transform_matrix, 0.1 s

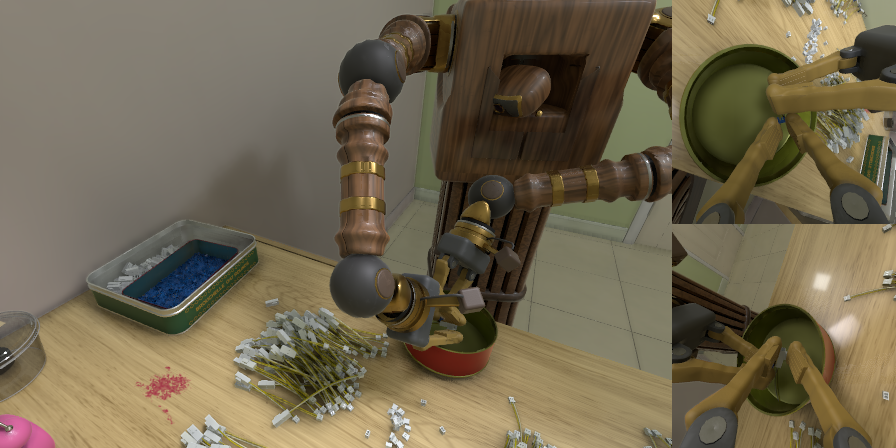R 498 -155 813, -43 62 -66, 74 -18 -65, 8. L 461 -174 805, 57 -37 -73, 43 -62 66, 6. Camera 887 -258 1204, -85 -15 -50, -17 99 -1
right matrix: 0.521 0.739 -0.428 0.498 0.765 -0.182 0.617 -0.155 0.378 -0.649 -0.660 0.813; gripper: 0.008
left matrix: 0.695 0.433 0.574 0.461 0.693 -0.617 -0.374 -0.174 0.192 0.657 -0.729 0.805; gripper: 0.006

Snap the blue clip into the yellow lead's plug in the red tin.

right matrix: 0.521 0.738 -0.428 0.498 0.765 -0.183 0.617 -0.156 0.377 -0.650 -0.660 0.813; gripper: 0.000
left gripper: 0.000
